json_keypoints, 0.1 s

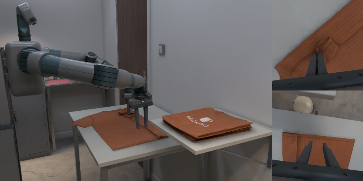R 616 -361 903, 5 0 -100, -100 0 -5, 40. L 727 110 823, 0 0 -100, -50 -87 0, 3. Base. Camera 61 -1531 1411, 40 89 -23, 91 -41 -1
{"right": {"points": [609.5, -360.8, 1022.4, 645.3, -360.6, 904.0, 585.7, -360.8, 901.1]}, "left": {"points": [726.7, 110.3, 943.4, 721.0, 100.4, 823.4, 732.2, 120.1, 823.4]}, "base": [0.0, 0.0, 0.000]}

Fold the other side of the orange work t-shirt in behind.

{"right": {"points": [609.6, -360.7, 1022.4, 645.3, -360.5, 904.0, 585.8, -360.7, 901.1]}, "left": {"points": [724.6, 112.2, 950.3, 719.7, 102.7, 830.3, 730.0, 119.9, 830.2]}, "base": [-0.1, 0.0, 0.000]}
